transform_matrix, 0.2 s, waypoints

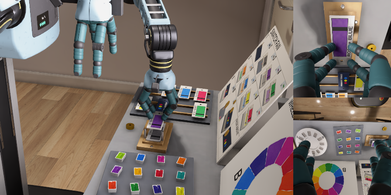R 365 -348 320, 0 0 -100, 0 100 0, 112, tips 19 -66 131, 19 66 131, -19 66 131, -19 -66 131. L 468 -95 72, 0 0 -100, -100 3 0, 21, tips 19 18 130, 19 -19 130, -19 -19 131, -19 18 131. Base. Camera 579 -1091 611, -13 89 -44, 99 16 3
right matrix: -1.000 0.000 -0.002 0.365 0.000 1.000 0.001 -0.348 0.002 0.001 -1.000 0.320; gripper: 0.112; thumb: 0.019 -0.066 0.131; index: 0.019 0.066 0.131; middle: -0.019 0.066 0.131; ring: -0.019 -0.066 0.131
left matrix: -0.033 -0.999 -0.002 0.468 -0.999 0.033 0.005 -0.095 -0.005 0.003 -1.000 0.072; gripper: 0.021; thumb: 0.019 0.018 0.130; index: 0.019 -0.019 0.130; middle: -0.019 -0.019 0.131; ring: -0.019 0.018 0.131
base: 0.000 0.000 0.000

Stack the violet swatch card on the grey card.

left matrix: -0.033 -0.999 -0.010 0.467 -0.999 0.033 0.011 -0.095 -0.011 0.011 -1.000 0.063; gripper: 0.006; thumb: 0.019 -0.001 0.122; index: 0.019 0.010 0.116; middle: -0.019 0.010 0.116; ring: -0.019 -0.010 0.116
